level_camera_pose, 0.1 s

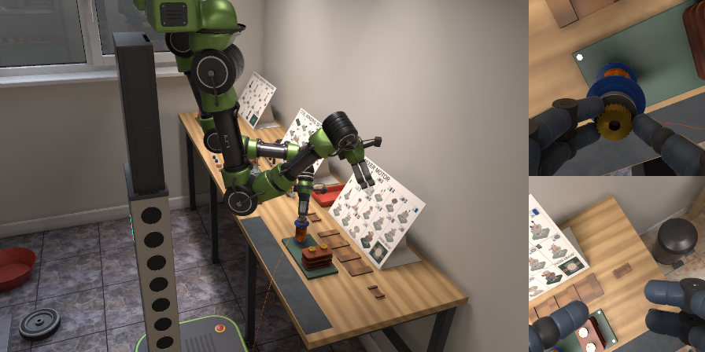R 328 621 1166, 50 87 2, -8 7 -99, 38, tips 0 -28 129, 12 27 131, -12 27 131. L 174 928 1447, 0 100 1, -14 1 -99, 22, tips 0 20 144, 12 -19 146, -12 -19 146. Base. Camera 1074, 1 47 88, 100 -3 0
R582655541550587502492507401038t500500500i500500500m500500500 L544732612500600501486501401022t500500500i500500500m500500500 B500500500

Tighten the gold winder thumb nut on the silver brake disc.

L544732612500600500545500411021t500499500m500501500
